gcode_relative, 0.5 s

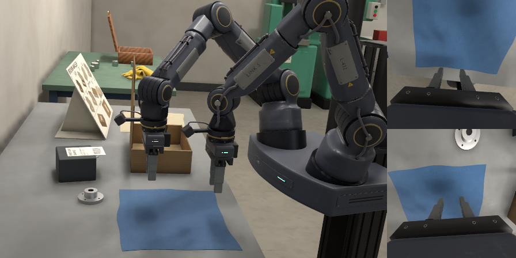R 539 -16 907, -1 0 -100, -19 -98 0, 40. L 400 98 909, 0 0 -100, -19 -98 0, 40. Base. Camera 907 1130 1392, -37 -88 -28, -93 36 8

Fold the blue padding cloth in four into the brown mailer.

T1 G91 G1 X52.4 Y28.1 Z-62.5 A0.3 B0.2 C-0.7 S39.7
T2 G91 G1 X-1.9 Y-26.2 Z-63.7 A0.1 B0.1 C-0.7 S40.2
